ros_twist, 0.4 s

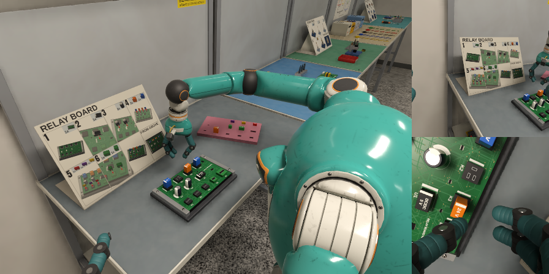R 490 -46 116, 5 0 -100, 96 26 5, 24, tips 0 -21 146, 12 20 146, -12 20 147. L 349 479 326, 76 -64 -7, -64 -77 6, 126, tips 0 75 145, 12 -74 147, -12 -74 147. Base. Camera 61 555 664, 40 -74 -55, -88 -47 -1

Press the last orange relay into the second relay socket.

right_twist: {linear: {x: 0.016, y: -0.281, z: 0.009}, angular: {x: -0.01, y: 0.06, z: 1.29}}
right_gripper: {position: 0.024}
right_thumb: {thumb_x: 0.000, thumb_y: 0.000, thumb_z: 0.000}
right_index: {index_x: 0.000, index_y: 0.000, index_z: 0.000}
right_middle: {middle_x: 0.000, middle_y: 0.000, middle_z: 0.000}
left_twist: {linear: {x: 0.000, y: 0.000, z: 0.000}, angular: {x: 0.00, y: 0.00, z: 0.00}}
left_gripper: {position: 0.126}
left_thumb: {thumb_x: 0.000, thumb_y: 0.000, thumb_z: 0.000}
left_index: {index_x: 0.000, index_y: 0.000, index_z: 0.000}
left_middle: {middle_x: 0.000, middle_y: 0.000, middle_z: 0.000}
cmd_vel: {linear: {x: 0.000, y: 0.000}, angular: {z: 0.000}}
